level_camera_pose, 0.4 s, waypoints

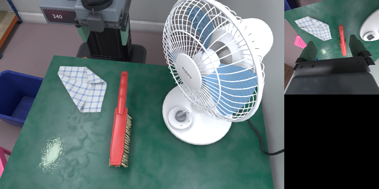R -106 423 433, 0 100 0, 99 0 -14, 94. Camera 1380, -2 86 51, 100 2 0
R473606358500600500599500486094

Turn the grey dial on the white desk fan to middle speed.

R475607355503600505598498481060
